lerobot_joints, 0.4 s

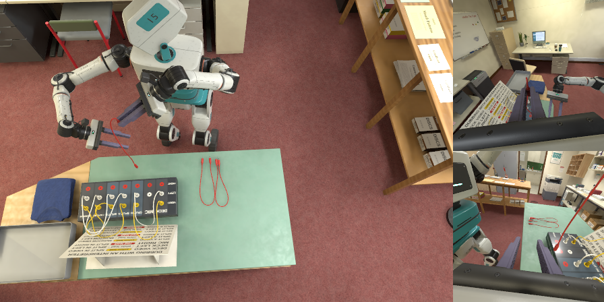R joints 83 54 -70 88 -41 76 -65, 473 -119 206, -11 86 -49, 99 13 0, 45. L joints 135 19 -80 52 -55 74 -8, 539 -8 576, 47 -73 -50, -84 -54 0, 11. Torso joints 356. Base. Camera 962 401 1507, -37 -3 -93, -15 99 2
{"right_j1.pos": 83.0, "right_j2.pos": 54.2, "right_j3.pos": -70.1, "right_j4.pos": 88.1, "right_j5.pos": -40.6, "right_j6.pos": 76.3, "right_j7.pos": -64.8, "right_grip.pos": 35, "left_j1.pos": 134.9, "left_j2.pos": 18.9, "left_j3.pos": -80.4, "left_j4.pos": 51.7, "left_j5.pos": -55.1, "left_j6.pos": 73.7, "left_j7.pos": -8.0, "left_grip.pos": 8, "t1.pos": 355.6, "forward.pos": 0.0, "left.pos": 0.0, "turn_left.pos": 0.0}

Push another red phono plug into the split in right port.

{"right_j1.pos": 83.0, "right_j2.pos": 54.2, "right_j3.pos": -70.1, "right_j4.pos": 88.1, "right_j5.pos": -40.6, "right_j6.pos": 76.3, "right_j7.pos": -64.8, "right_grip.pos": 35, "left_j1.pos": 134.9, "left_j2.pos": 18.9, "left_j3.pos": -80.4, "left_j4.pos": 51.7, "left_j5.pos": -55.1, "left_j6.pos": 73.7, "left_j7.pos": -8.0, "left_grip.pos": 0, "t1.pos": 355.6, "forward.pos": -0.1, "left.pos": 0.0, "turn_left.pos": 0.0}
